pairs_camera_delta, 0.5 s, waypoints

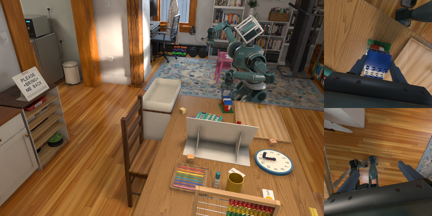R 494 -593 2502, -1 87 49, -14 -49 86, 110. L 562 -103 2076, -1 87 50, 100 0 1, 63. Base. Camera 1768, 1 -87 -49

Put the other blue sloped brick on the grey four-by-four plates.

L: position x=+0 y=+13 z=+6 grip=-11 | base forward=+0 left=+0 turn_left=+0.0
